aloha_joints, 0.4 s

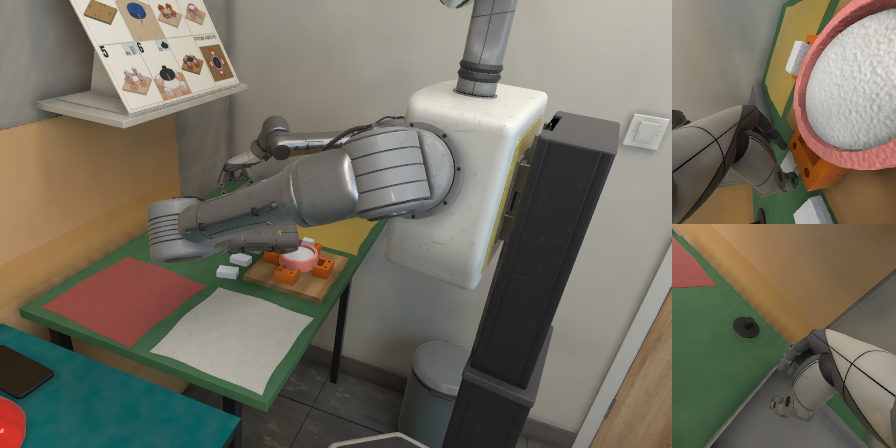R joints 46 48 -53 89 50 -51 25, 745 -248 88, 0 1 -100, 91 41 0, 40, tips 14 23 134, 26 79 135, 6 79 135, -11 43 72. L joints 61 19 -97 95 5 -49 34, 576 -145 28, 56 10 -82, -17 99 0, 23, tips 14 -23 134, 17 -79 135, 7 -47 80, -11 -44 71. Torso joints 760. Base. Camera -118 771 696, 40 -79 -46, -86 -50 10
[1.069, 0.328, -1.690, 1.658, 0.080, -0.855, 0.599, 0.22, 0.014, -0.023, 0.134, 0.017, -0.079, 0.135, 0.007, -0.047, 0.080, -0.011, -0.044, 0.071, 0.810, 0.838, -0.934, 1.553, 0.881, -0.892, 0.444, 0.39, 0.014, 0.023, 0.134, 0.026, 0.079, 0.135, 0.006, 0.079, 0.135, -0.011, 0.043, 0.072, 0.760, 0.000, 0.000, 0.000]

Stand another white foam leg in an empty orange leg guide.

[1.051, 0.319, -1.691, 1.632, 0.063, -0.840, 0.599, 0.22, 0.015, -0.023, 0.134, 0.017, -0.079, 0.135, 0.007, -0.047, 0.080, -0.011, -0.044, 0.071, 0.810, 0.838, -0.934, 1.553, 0.881, -0.892, 0.444, 0.39, 0.014, 0.023, 0.134, 0.026, 0.079, 0.135, 0.006, 0.079, 0.135, -0.011, 0.043, 0.072, 0.760, 0.000, 0.000, 0.000]
